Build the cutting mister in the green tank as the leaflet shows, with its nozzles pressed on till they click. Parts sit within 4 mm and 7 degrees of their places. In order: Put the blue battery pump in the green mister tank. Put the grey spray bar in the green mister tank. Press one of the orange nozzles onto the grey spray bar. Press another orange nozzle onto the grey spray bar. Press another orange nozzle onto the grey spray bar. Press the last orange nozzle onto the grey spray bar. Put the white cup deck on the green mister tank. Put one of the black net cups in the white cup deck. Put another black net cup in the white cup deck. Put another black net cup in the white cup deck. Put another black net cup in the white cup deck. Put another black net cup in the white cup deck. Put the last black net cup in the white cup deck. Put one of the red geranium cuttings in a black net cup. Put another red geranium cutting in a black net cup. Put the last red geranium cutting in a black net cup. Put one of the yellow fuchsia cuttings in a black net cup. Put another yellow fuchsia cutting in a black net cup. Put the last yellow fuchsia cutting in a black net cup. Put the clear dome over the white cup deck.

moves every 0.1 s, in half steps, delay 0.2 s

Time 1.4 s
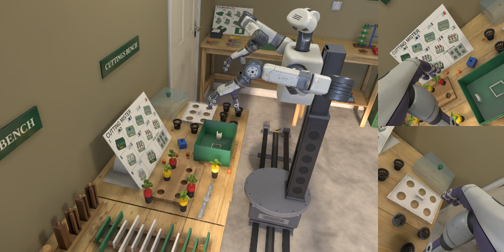C533 R565664650500600500403500526096t515488623i521606624m504606625r487607622l472604602e587614727 L538662542500600500597500474096t515512623i521394624m504394625r487393622l472396602e639621509

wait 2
R500496500
R500492500e500492500 Le500492500
R500486500e500486500 L500502500e502486500
R500482500e500480500 Le502480500
R500480500e500478500 Le502480499
R500474500e500474500 Le502476499
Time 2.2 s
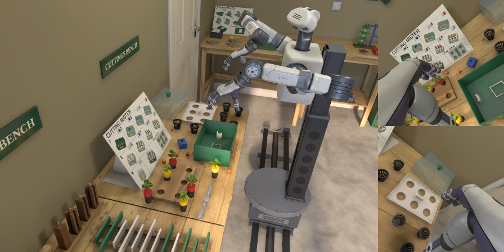C533 R565662650500600500403500526096t515488623i521606624m504606625r487607622l472604602e587612726 L538662542500600500597500474096t515512623i521394624m504394625r487393622l472396602e639620509

R500472500e500472500 Le500472498
R500468500e500468500 Le500468500
R500464500e500464500 Le500464500
R500462500e500460500 Le498462500
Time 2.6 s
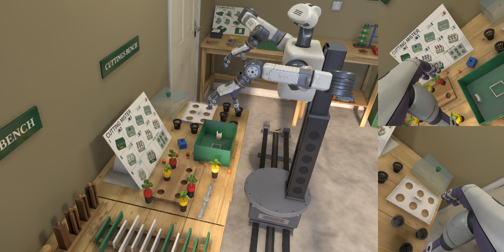C533 R565657650500600500403500526096t515488623i521606624m504606625r487607622l472604602e587606726 L538662542500600500597500474096t515512623i521394624m504394625r487393622l472396602e639614509

R500458500e500458500 Le498460500
R500456500e500458500 Le496460499
R500454500e500456500 Le496460499
R500454500e500456500 Le494458499
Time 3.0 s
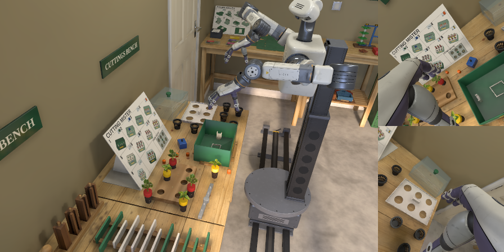C533 R565649650500600500403500526096t515488623i521606624m504606625r487607622l472604602e587597726 L538662542500600500597500474096t515512623i521394624m504394625r487393622l472396602e639606509

R500452500e500454500 Le492458498
R500452500e500454500 Le490456498
R500450500e500452500 Le490454498
R500450500e500450500 Le488454499
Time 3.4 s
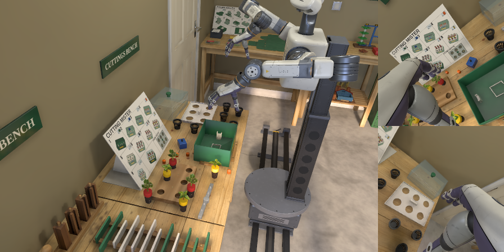C533 R565640650500600500403500526096t515488623i521606624m504606625r487607622l472604602e587591727 L538662542500600500597500474096t515512623i521394624m504394625r487393622l472396602e638600509

R500452500e502452500 Le486456497
R500454500e502454500 Le486458497
R500454500e500454500 Le486460497
R500456500e500454500 Le484460496
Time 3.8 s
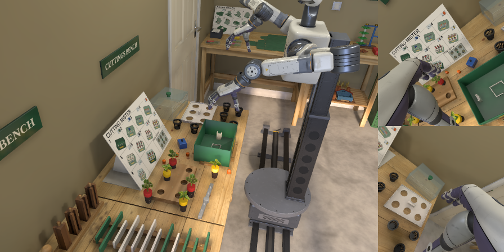C533 R565629650500600500403500526096t515488623i521606624m504606625r487607622l472604602e587579727 L538662542500600500597500474096t515512623i521394624m504394625r487393622l472396602e635589508

R500458500e500456500 Le483460496
R500460500e498458500 Le482462498
R500462500e498460500 Le483466496
R500466500e498462500 Le484470496
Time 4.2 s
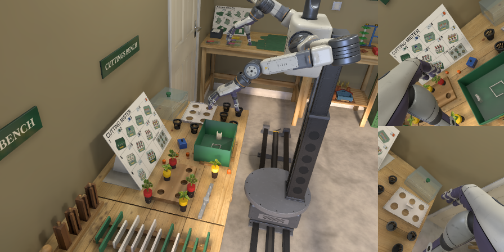C533 R565621650500600500403500526096t515488623i521606624m504606625r487607622l472604602e587570727 L538662542500600500597500474096t515512623i521394624m504394625r487393622l472396602e632581507

R500472500e498468500 Le486476497
R500474500e500474500 L500498500e488480497
R500478500e500478500 Le492484498
R500480500e500480500 Le494488499
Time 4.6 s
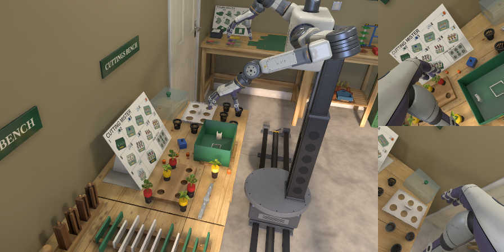C533 R565614650500600500403500526096t515488623i521606624m504606625r487607622l472604602e587563727 L538662542500600500597500474096t515512623i521394624m504394625r487393622l472396602e629576507

R500486500e500486500
R500490500e500490500
hold
hold
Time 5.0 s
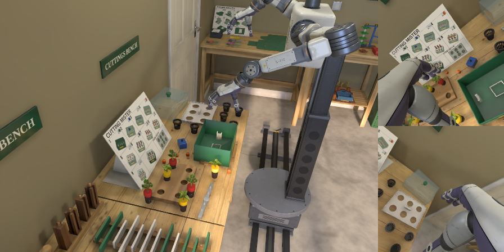C533 R565611650500600500403500526096t515488623i521606624m504606625r487607622l472604602e587560726 L538662543500600500597500474096t515512623i521394624m504394625r487393622l472396602e627574506

hold
R500498500
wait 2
E496500
E480500
E459500
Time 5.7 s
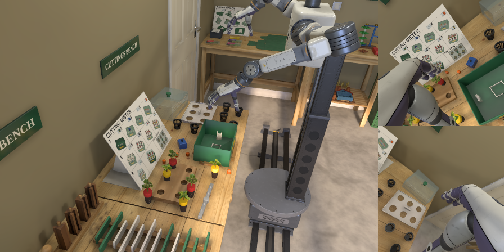C533 R565610650500600500403500526096t515488623i521606624m504606625r487607622l472604602e587560726 L538662542500600500597500474096t515512623i521394624m504394625r487393622l472396602e627574506

E447500
E454500
hold
hold
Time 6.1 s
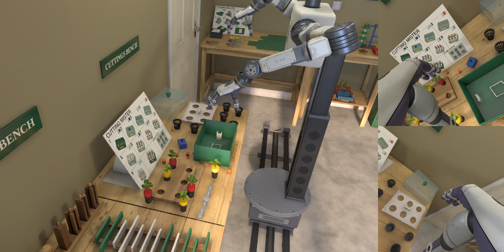C533 R565610650500600500403500526096t515488623i521606624m504606625r487607622l472604602e587560726 L538662542500600500597500474096t515512623i521394624m504394625r487393622l472396602e627574506

hold
hold
hold
hold
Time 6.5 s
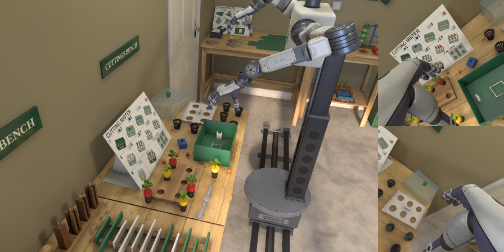C533 R565610650500600500403500526096t515488623i521606624m504606625r487607622l472604602e587560726 L538662542500600500597500474096t515512623i521394624m504394625r487393622l472396602e627574506

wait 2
Li501500500r500513502l500503502
Li502500500m501500500r501546492l502524507
Li502500500m502500500r502560468l506556494
Lr502547450l507559464
Lr502518457l504535454
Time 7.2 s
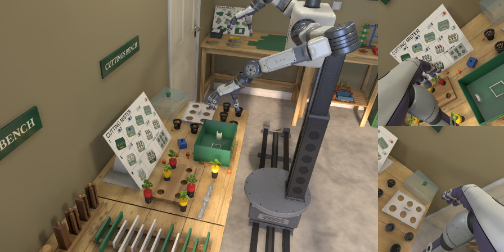C533 R565610650500600500403500526096t515488623i521606624m504606625r487607622l472604602e587560726 L538662542500600500597500474096t515512623i523395624m505394625r488442611l474427609e627574506

Lr501503478l501506469
Ll500499487
Rt500502501i500498501m500498500r500498500l500498501 Lt500498501i500503501m500502500r500500497
R500506520t500512501i500488501m500488500r500488500l500491505e516488520 L488516508500496500500t500488501i500515501m500512500
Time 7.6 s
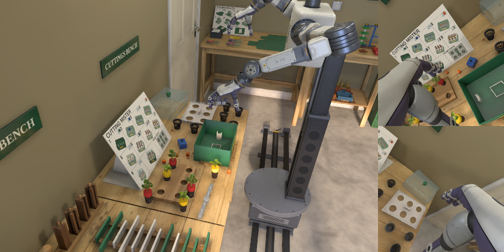C533 R565610650500600500403500526096t515488623i521606624m504606625r487607622l472604602e587560726 L538662542500600500597500474096t515512623i523394624m506394625r490460568l478461563e627574506

R497514548t500511501m500488500r500488500l500492504e531484547 L470536521500490500500t500489501
R494524578t500513500i500489500m500488500r500489500l500492504e538502575 L449558535500482500500t500487500i501510500m500512500
R490530596t500503500i500499500m500499500l500495502e542524593 L435570543500476500500t500488500i501510500m500512500
R490534606t501519500i500490501m500494500r500494500l500496502 L429576548500474500500t500487500i500511500m500512500
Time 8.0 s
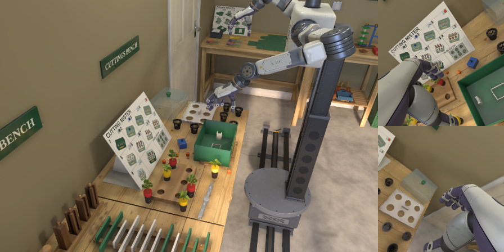C533 R565612655500600500403500526080t515499624i521594625m504595625r488595622l472595607e590558731 L535666545500600500598500478079t515501624i523409626m506405625r490460566l479461560e624577506

R489532610t500503500i500499500m500499500 L429580548500476500500t500494500i500509500m500510500
R492532608t501520499i500491500m500494500 L431578546500476502500t500496500m500505500
R494532606t499495500i500500499m500497500 L433580544498474502500t500497500m500503500
R496532604m500498500 L431580544498474502500t500494499i500504499m500503499r500500499l500499499
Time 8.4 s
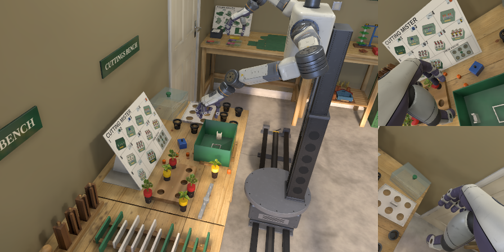C533 R563619679500600500403500526060t516513625i521587626m504590625r488588622l473589609e603567755 L519684555500600501600500497053t515489624i524421626m506420625r490460566l479461560e602599507

R494534606 L431580546500474500500t500499500i500500499m501501500r500500499
R492534608 L431580546500474500500t500499500i500499500r500500501
R492534608 L431580546500474500500r500500501
R492532606 L433580544500476500500e430574574
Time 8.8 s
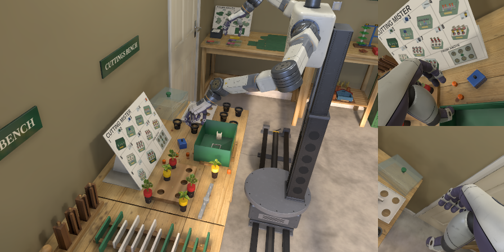C533 R562626700500600500403500526065t515507625i521587625m504587625r488588622l473588609e620578771 L505700564500600501599500515049t515485624i524422625m507421625r490460566l478461559e586616517

R492532606 L435582543498478502500
R492532606 L451576531498482502500
R494534606 L474570517
R494536606 L490546504500496500500
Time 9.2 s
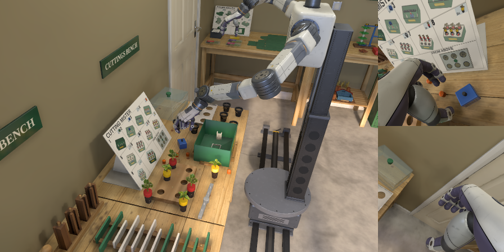C533 R560632721500600500403500526065t514507625i521587625m504587625r488588622l473588609e638586779 L493716573500600500595500530049t515485624i524421625m507421625r490460566l478461559e574630532

R494538600 L498522500
R494544576
R497550546 L500500500
R498540518
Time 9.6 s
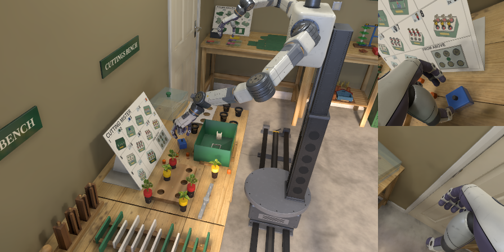C533 R559639739500600500403500526065t514507625i521587625m504587625r488588622l473588609e650591782 L492722574500600500595500532049t515485624i524421625m507421625r490460566l478461559e573634536

R498518504
hold
hold
hold
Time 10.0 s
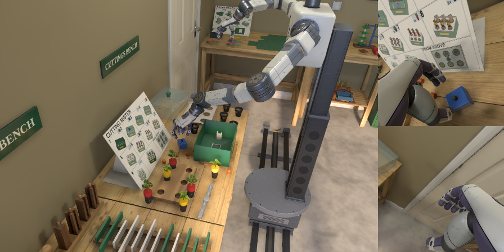C533 R559645743500600500403500526065t514507625i521587625m504587625r488588622l473588609e653594782 L492722574500600500595500531049t515485624i524421625m507421625r490460566l478461559e573634536

R500500500 L504524502
L506550502
L506566502
L500556500
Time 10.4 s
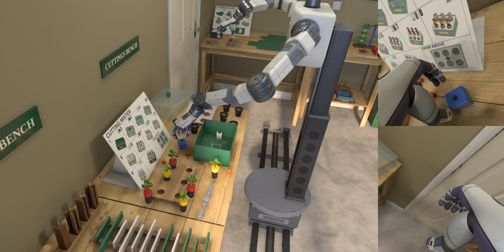C533 R559645743500600500403500526065t514507625i521587625m504587625r488588622l473588609e653594782 L492725574500600500595500531049t515485624i524421625m507421625r490460566l478461559e573635536

L500536500
hold
hold
Lt500494500i500506500m500506500
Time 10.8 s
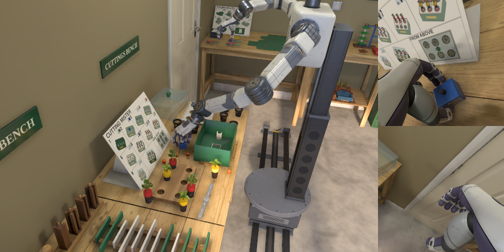C533 R559645743500600500403500526065t514507625i521587625m504587625r488588622l473588609e653594782 L492734574500600500595500531049t515485624i524421625m507421625r490460566l478461559e573641541

Lt500488500i500512500m500512500
Lt500498500i500501500m500501500
Lt500493499i499502499m499502499r500500498l501500499
Lt501485496i499506498m499505497r500500497l501500497
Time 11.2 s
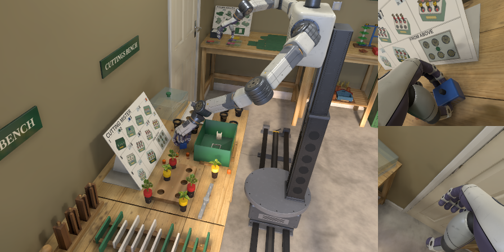C533 R559645743500600500403500526065t514507625i521587625m504587625r488588622l473588609e653594782 L492734574500600500595500531038t515480625i524428626m507427626r490460566l478461559e573641541

Lt501481495i499510498m499509497r500500497
L500496500t501483496r500500497l500500498
L500476500t501482496i499510498m500510497r500500497l500500498
L500448500r500500497l501499498e499468476
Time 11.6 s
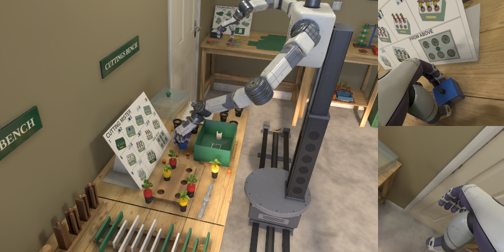C533 R559645743500600500403500526065t514507625i521587625m504587625r488588622l473588609e653594782 L493734574500600500595500531035t515477624i524427625m506427625r490460563l479460556e573641541

L500418500r500500497l501499498e499452464
L502396500
L512388498500504500500m500509498r500499497l500500498
L526392497500510500500
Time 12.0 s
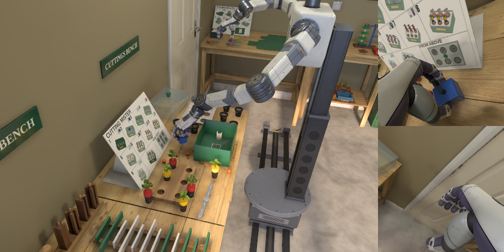C533 R559645743500600500403500526065t514507625i521587625m504587625r488588622l473588609e653594782 L493720574500600500595500532035t515477624i524428625m506427625r490460560l479459554e573633534

L554412493500520500500
L582442492500530498500r499499499l500499499
L598472490500536498500
L604492488500538500500
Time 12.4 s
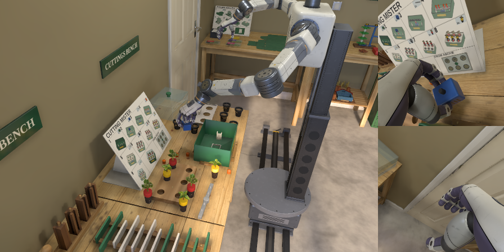C533 R559645743500600500403500526065t514507625i521587625m504587625r488588622l473588609e653594782 L502702573500600500598501520035t515477624i524428625m507427625r490459557l479459552e581622522

L606508488502540500500r500499499l500499499
L604520490502540498500
L596544490500536498500
L584568492500530500500
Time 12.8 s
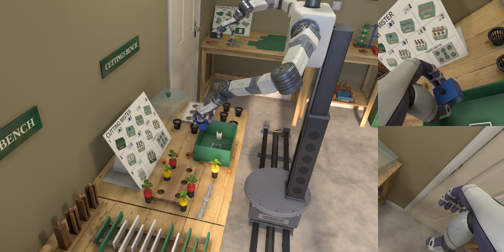C533 R559645743500600500403500526065t514507625i521587625m504587625r488588622l473588609e653594782 L523702571500600500600500493035t515477624i524428625m507427625r490458556l478458551e593612513

L562590493500522500500
L540600495502516498500e492542514
L518592498e484548520
L506572500
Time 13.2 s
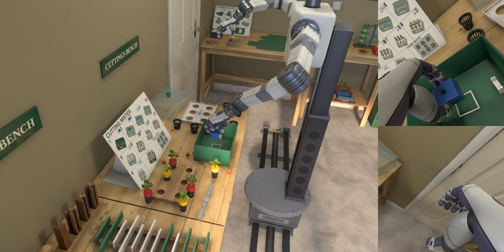C533 R559645743500600500403500526065t514507625i521587625m504587625r488588622l473588609e653594782 L536718569500600500597500476035t515477624i524428625m507427625r490458556l478458551e596615512

L500540502
hold
hold
hold
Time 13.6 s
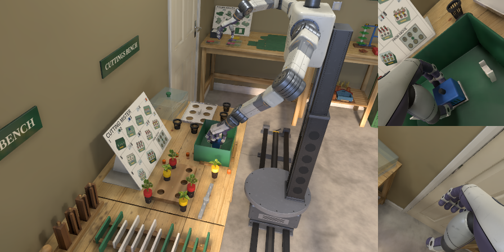C533 R559645743500600500403500526065t514507625i521587625m504587625r488588622l473588609e653594782 L537729569500600501597500475035t515477624i524428625m507427625r490458556l478458551e594621515

hold
hold
L498498500496500502500
hold
L498500500500500494500
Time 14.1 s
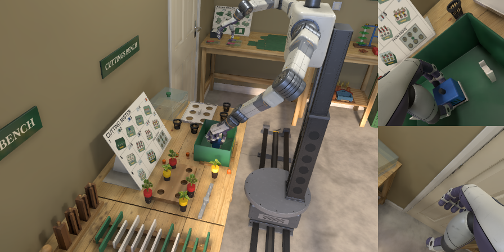C533 R559645743500600500403500526065t514507625i521587625m504587625r488588622l473588609e653594782 L537728569500600501597500475035t515477624i524428625m507427625r490458556l478458551e594621515

L498502498504500486500
L496506498506500484500
L494510498506500486500
L494508498
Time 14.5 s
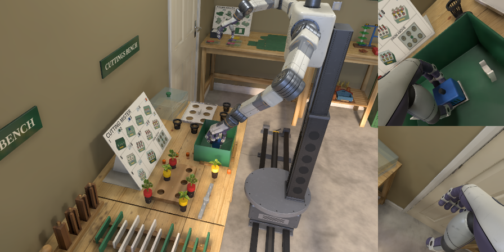C533 R559645743500600500403500526065t514507625i521587625m504587625r488588622l473588609e653594782 L537729569505600501597495475035t515477624i524428625m507427625r490458556l478458551e592621515

L494504498
L498502498
L498502498498500502500
L502504498496500508500
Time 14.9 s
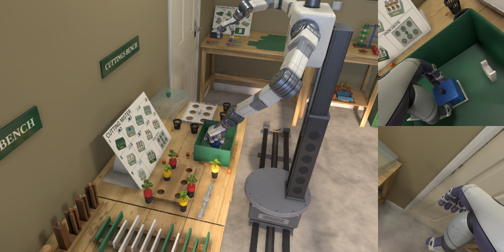C533 R559645743500600500403500526065t514507625i521587625m504587625r488588622l473588609e653594782 L536730569510599503596491475035t515477624i524428625m507427625r490458556l478458551e591621516

L504506502494500514500
L508508504494500516500
L506508504496500514500
L506506502
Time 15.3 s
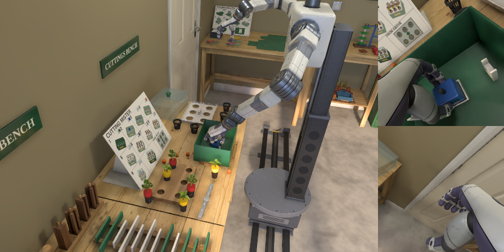C533 R559645743500600500403500526065t514507625i521587625m504587625r488588622l473588609e653594782 L536731569504600500597496475035t515477624i524428625m507427625r490458556l478458551e593623516

hold
hold
Lt501486497i499507499m499507498r500499500
L500500502t500495499i500502499m500502499
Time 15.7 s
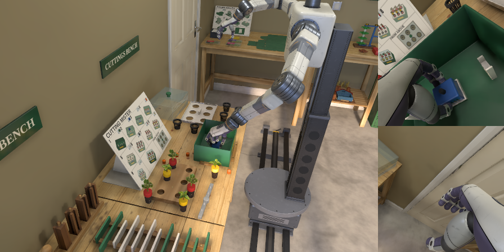C533 R559645743500600500403500526065t514507625i521587625m504587625r488588622l473588609e653594782 L537732569499600499597500475035t515477624i524428625m507427625r490458556l478458551e594625516

Lt500501500i500499500m500499500r500501500
Lt500503500i500497500m500497500r500501500
L500500500t500503500i500496500m500496500
hold
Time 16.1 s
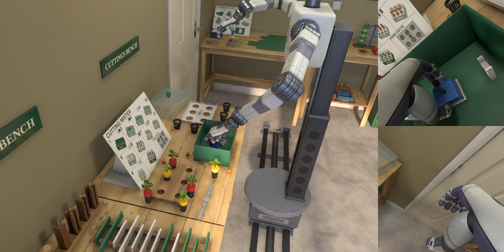C533 R559645743500600500403500526065t514507625i521587625m504587625r488588622l473588609e653594782 L537732569499600499597500475039t515480624i524426625m506425625r490458556l478458551e594625516

Lt500503500i500499500m500499500r500501502l500501501
Lr500501506l501503503
L502498500l501503504
L502482500l501501505
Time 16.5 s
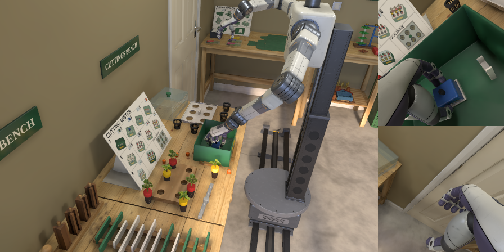C533 R559645743500600500403500526065t514507625i521587625m504587625r488588622l473588609e653594782 L537732569499600499597500475045t515483624i524423625m506423625r490459559l478459552e594625516

L500464500r500500502l500500504
L500456500r500500502l500501503
L500460500r500500502l500500502
L500476500r500500502l500500502
